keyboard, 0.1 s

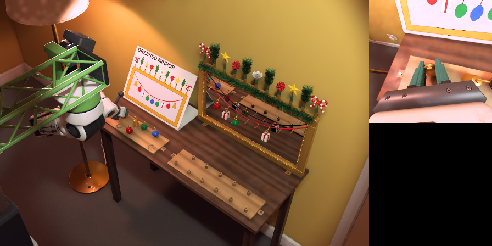R -321 1508 1684, 22 71 67, 95 0 -32, 26. Base. Camera 1545, 0 69 73, 100 0 0

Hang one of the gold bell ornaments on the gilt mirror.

> r5 x8
